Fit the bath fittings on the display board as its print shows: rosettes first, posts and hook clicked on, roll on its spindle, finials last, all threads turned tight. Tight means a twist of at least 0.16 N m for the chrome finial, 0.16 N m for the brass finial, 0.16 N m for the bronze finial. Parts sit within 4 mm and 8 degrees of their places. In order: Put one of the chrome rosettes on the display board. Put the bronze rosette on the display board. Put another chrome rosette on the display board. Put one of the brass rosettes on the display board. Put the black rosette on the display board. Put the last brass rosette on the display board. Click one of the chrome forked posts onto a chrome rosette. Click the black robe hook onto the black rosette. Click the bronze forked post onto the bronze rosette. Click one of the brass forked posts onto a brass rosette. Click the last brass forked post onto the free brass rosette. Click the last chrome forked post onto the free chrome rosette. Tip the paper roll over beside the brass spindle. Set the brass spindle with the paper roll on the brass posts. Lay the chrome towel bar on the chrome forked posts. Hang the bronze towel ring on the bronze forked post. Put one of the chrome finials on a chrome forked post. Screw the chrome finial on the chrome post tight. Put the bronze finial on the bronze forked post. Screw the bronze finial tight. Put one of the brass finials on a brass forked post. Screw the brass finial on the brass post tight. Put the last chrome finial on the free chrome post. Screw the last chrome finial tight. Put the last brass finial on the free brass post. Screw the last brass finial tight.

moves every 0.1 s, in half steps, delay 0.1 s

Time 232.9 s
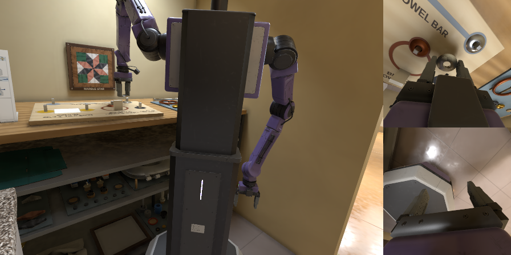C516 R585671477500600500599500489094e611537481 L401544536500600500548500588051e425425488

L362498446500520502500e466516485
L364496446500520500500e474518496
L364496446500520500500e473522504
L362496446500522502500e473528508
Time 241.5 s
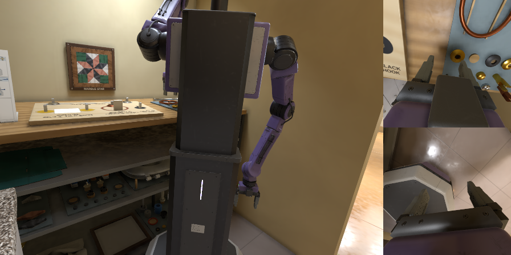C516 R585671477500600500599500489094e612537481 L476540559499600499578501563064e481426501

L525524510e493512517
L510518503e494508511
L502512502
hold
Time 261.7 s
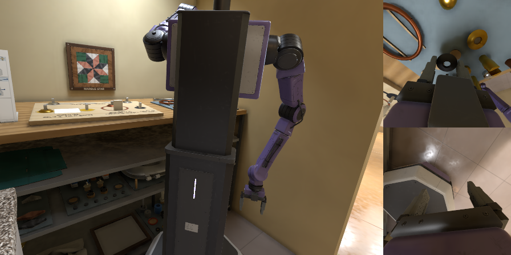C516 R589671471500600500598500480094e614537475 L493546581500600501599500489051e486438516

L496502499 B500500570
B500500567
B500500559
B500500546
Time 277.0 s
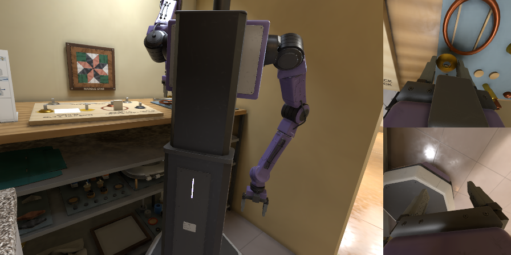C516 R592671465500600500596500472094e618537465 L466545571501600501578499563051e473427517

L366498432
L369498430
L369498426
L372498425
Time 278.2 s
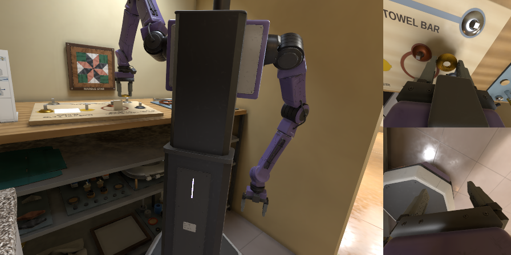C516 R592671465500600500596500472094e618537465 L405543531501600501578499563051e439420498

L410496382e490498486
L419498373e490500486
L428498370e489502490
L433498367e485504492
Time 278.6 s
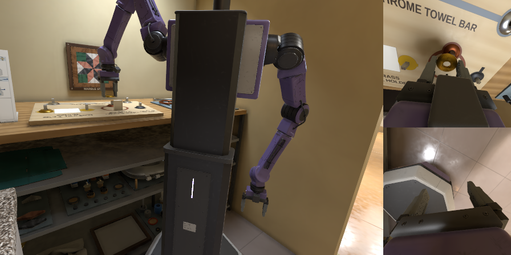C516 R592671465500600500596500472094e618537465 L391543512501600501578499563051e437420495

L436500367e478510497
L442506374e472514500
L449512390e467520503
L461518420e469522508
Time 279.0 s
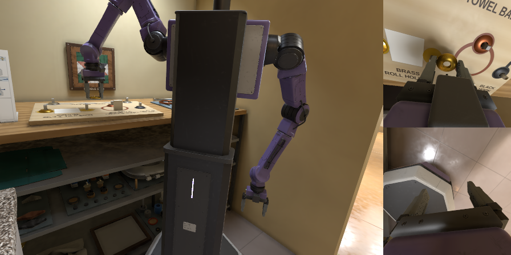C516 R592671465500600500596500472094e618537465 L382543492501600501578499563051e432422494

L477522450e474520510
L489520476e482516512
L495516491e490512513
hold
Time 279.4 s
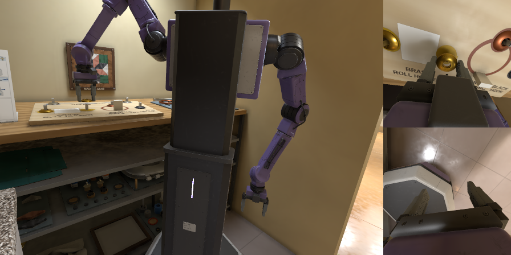C516 R592671465500600500596500472094e618537465 L379546485500600500578500563051e429424495

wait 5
L502502500
hold
hold
hold
hold
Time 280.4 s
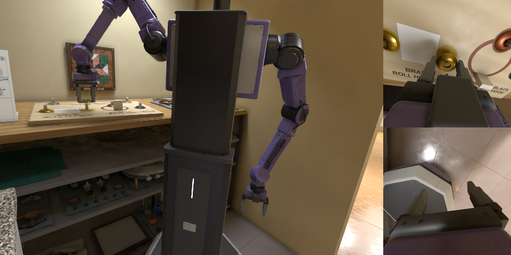C516 R592671465500600500596500472094e618537465 L379546485500600500578500563051e429425496

L500506500
L500512500e497506510
L500516500e494510511
L500518498e494510511
L500518500e493510507
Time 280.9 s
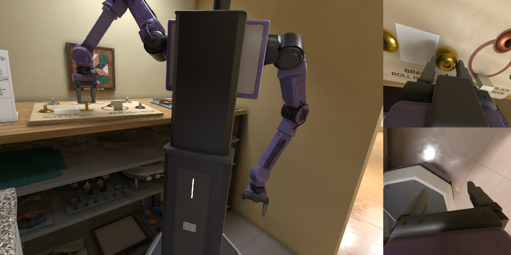C516 R592671465500600500596500472094e618537465 L379548485500600500578500563051e428426498

L500516500e493508505
L500516500e493508505
L500516498e493508505
L502518498e491508505
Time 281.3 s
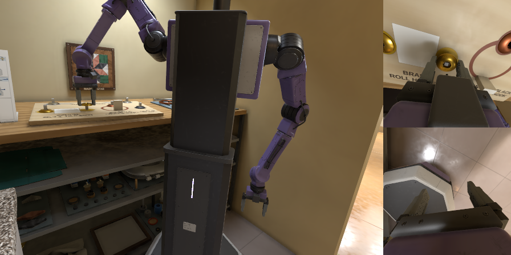C516 R592671465500600500596500472094e618537465 L379550485500600500578500563051e427427498

L500518500e493508505
L500518500e493510507
L500518500
L500518500
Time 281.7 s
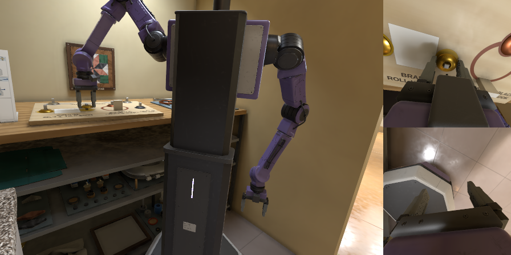C516 R592671465500600500596500472094e618537465 L379553485500600500578500563051e425429499

L500516500
L500516500e493508505
L502516500e493508507
L502514500e495508507
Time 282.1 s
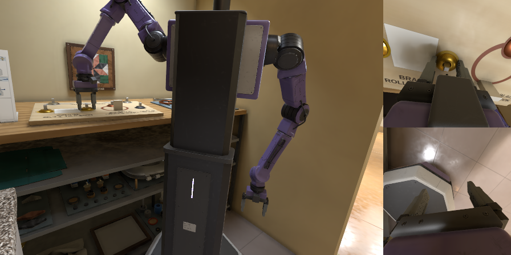C516 R592671465500600500596500472094e618537465 L379555485500600500578500563051e424431499

L500510500
L500502500
hold
hold
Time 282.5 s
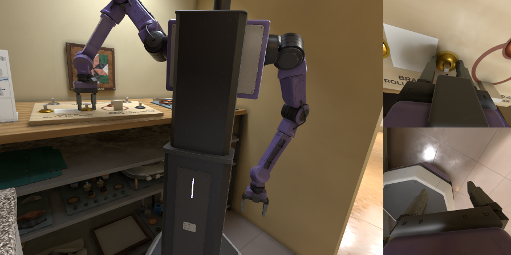C516 R592671465500600500596500472094e618537464 L379556485500600500578500563051e423431500

hold
hold
hold
L500502500500500500513
hold
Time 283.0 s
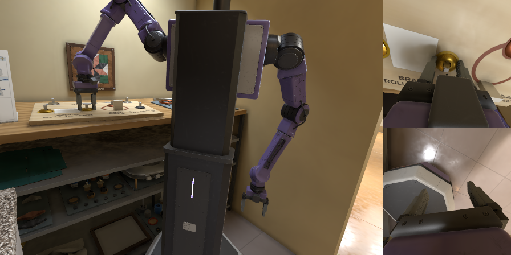C516 R592671465500600500596500472094e618537465 L379556485500600500578500563054e423431500

hold
hold
L500490500
L502462500e534484517
L507434509500498500500e561472527
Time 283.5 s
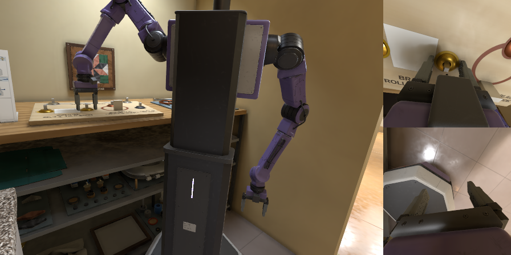C516 R592671465500600500596500472094e618537465 L379555485500600500578500563064e423431500

L518416531500494500500e584464534
L526422544500492500500e585464527
L521448539e558470504
Le525476483
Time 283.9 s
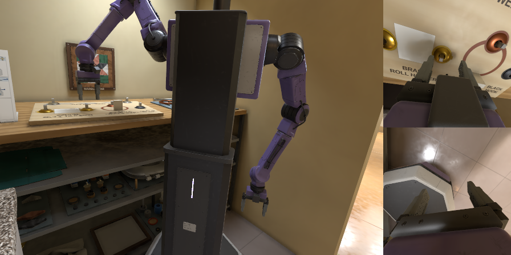C516 R592671465500600500596500472094e618537465 L382542490500600500576500565064e437425505

L511494522500496500480
L527498552500492500500
L548496590500486500500
L564494618500482500500
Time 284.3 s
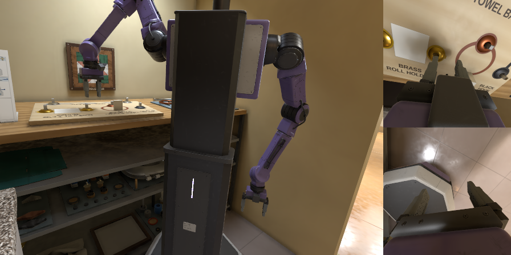C516 R592671465500600500596500472094e618537465 L385540497500600500573500568044e441423505

L570494629500480500500e584506549
L572496632500480498500e586510547
L572496630502480498500e587514543
L579496627502480498500e581510528
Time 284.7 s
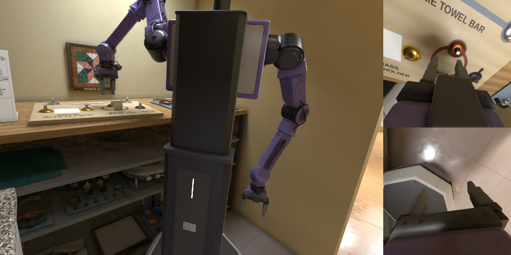C516 R592671465500600500596500472094e618537465 L396539518500600499566501576044e455424513

L585496622502478500500e580508520
L596496615500478500500
L604496606500478500500
L613494597502478498500
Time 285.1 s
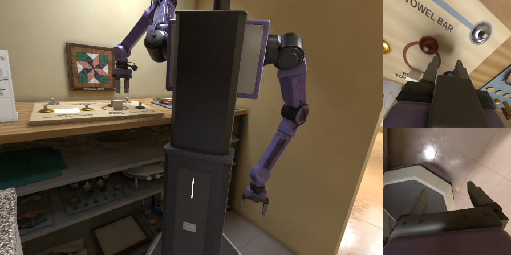C516 R592671465500600500596500472094e618537465 L408538534499600499557501582044e465426516

L621494584502476498500
L628494575502476498500e597510484
L634494562500478498500e598510478
L640496553500478498500e584500466
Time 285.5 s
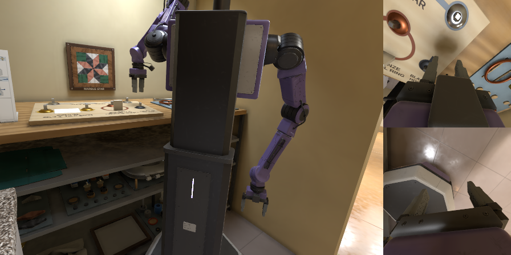C516 R592671465500600500596500472094e618537465 L430537549499600500545501589044e484428514

L644496541500478498500e560486452
L645496531500478498500e538474445
L646494523502478498500e525470441
L647494517502480498500e518470444
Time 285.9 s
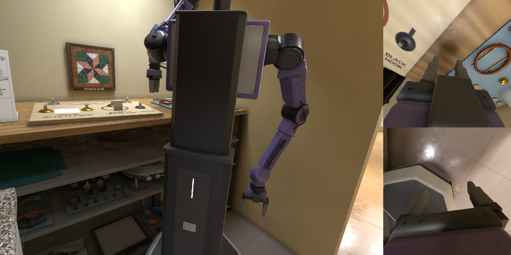C516 R592671465500600500596500472094e618537465 L453536555500600499534501594044e493425507

L648494513502480500500e513474449
L648494513500480500500e510478457
L650492512500480498500e507484465
L650492512500480498500e506488475
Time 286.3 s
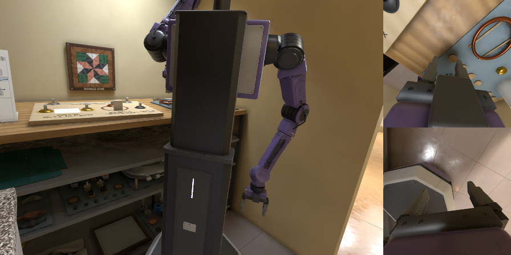C516 R592671465500600500596500472094e618537465 L473536557499600499525501597044e495423501

L646496511502480498500e505494482
L634502511502482498500e505500495
L612512510500484498500e503506507
L576520507e498508516
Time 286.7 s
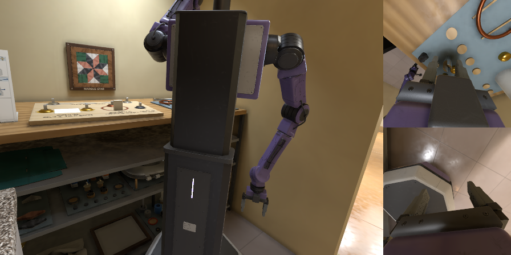C516 R592671465500600500596500472094e618537465 L498535558499600500513500599044e497422498

L542524504500494498500e493506519
L516522502e487502518
L504516501e488500514
hold
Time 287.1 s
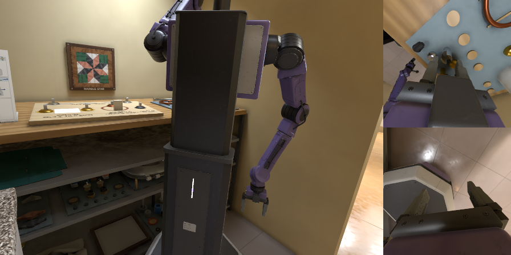C516 R592671465500600500596500472094e618537465 L503539559500600500511500599044e496423501

hold
hold
L500520498e490504513
L500540498e486512528
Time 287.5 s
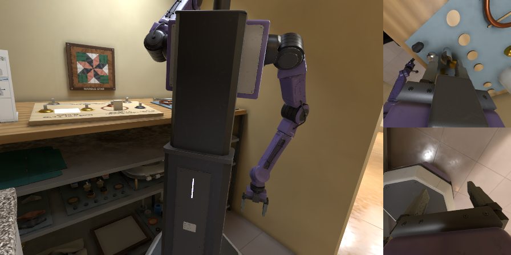C516 R592671465500600500596500472094e618537465 L503539559500600500511500599044e495423502

L500560498
L500568500
L500564500
L500556500
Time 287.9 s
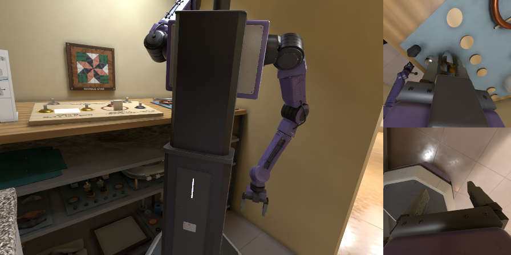C516 R592671465500600500596500472094e618537465 L503548559500600500511500599044e494426507

L500538500
L500522500
hold
L500504498500500500460
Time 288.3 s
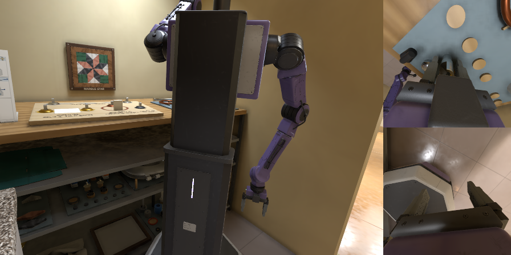C516 R592671465500600500596500472094e618537465 L503553559500600500511500599044e495430511

L500502498500500500460
L500502500500500500471
L500502500
L500498500
L500478500
L500454500
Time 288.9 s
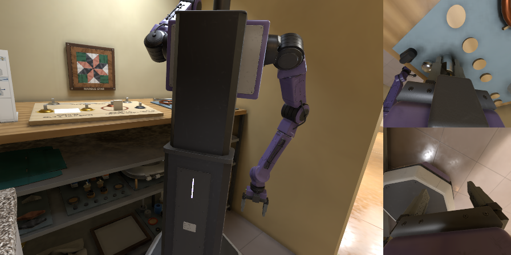C516 R592671465500600500596500472094e618537465 L503553559500600500511500599029e495430511

L500438500
L500438498
L500456498
L500476500
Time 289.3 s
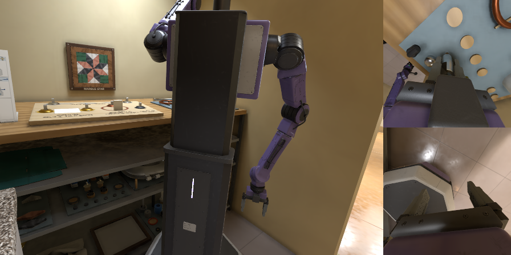C516 R592671465500600500596500472094e618537465 L503545559500600500511500599029e494426506

hold
hold
hold
hold
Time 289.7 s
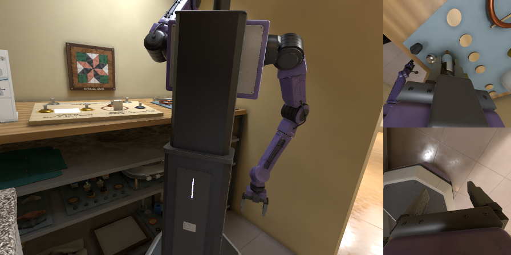C516 R592671465500600500596500472094e618537465 L503542559500600500511500599029e494424504

L468500497
L434498498
L393498497500502500500
L369496497
L354498493
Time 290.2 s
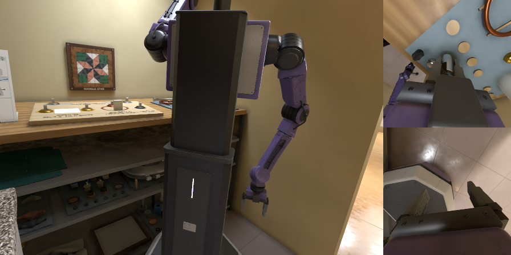C516 R592671465500600500596500472094e618537465 L493542558500600500511500599029e486422506

L350496490500502500500
L351496484
L351496482
L350496478500502502500
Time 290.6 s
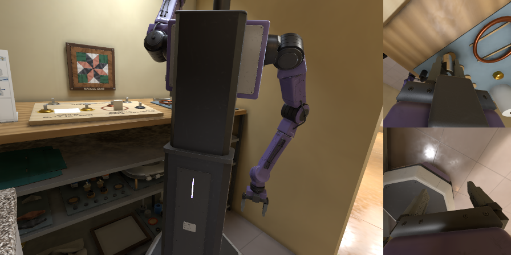C516 R592671465500600500596500472094e618537465 L472541557501600500512500599029e476420506

L350496474
L351496470500502502500
L351496466500502502500
L352496464e412500477
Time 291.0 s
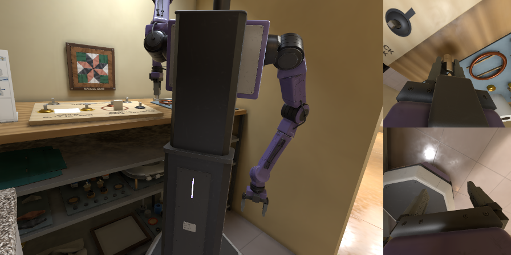C516 R592671465500600500596500472094e618537465 L449540554500600500513500599029e462418505

L352496462500502502500e415502473
L352496458500502502500e419506472
L353496454500502502500e438508481
L353496452500502502500e456510494
